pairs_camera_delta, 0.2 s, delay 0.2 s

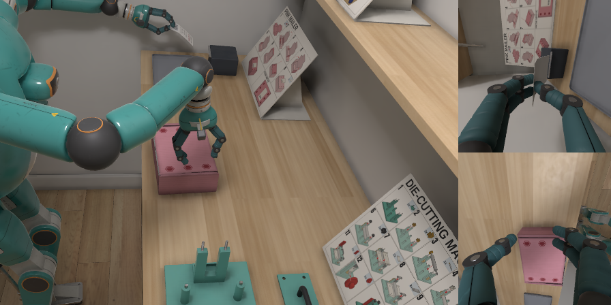R -75 5 1141, -2 77 64, -98 12 -17, 58, tips 0 -38 145, 12 37 146, -12 37 147. L -225 -491 1752, 93 23 29, -36 74 57, 0, tips 0 5 144, 12 -6 146, -12 -6 146. Base. Camera 1723, 13 -78 -62

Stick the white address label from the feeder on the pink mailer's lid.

R: position x=+6 y=+3 z=+4 rotation rx=-0.1 ry=-0.3 rz=+0.3 grip=+1 thumb thumb_x=+0 thumb_y=-1 thumb_z=+0 index index_x=+0 index_y=+1 index_z=+0 middle middle_x=+0 middle_y=+0 middle_z=+0 | L: position x=+6 y=+3 z=+4 rotation rx=-0.1 ry=-0.2 rz=+0.3 thumb thumb_x=+0 thumb_y=-18 thumb_z=-10 index index_x=+0 index_y=+16 index_z=-8 middle middle_x=+0 middle_y=+17 middle_z=-9 | base forward=+2 left=+0 turn_left=-0.1
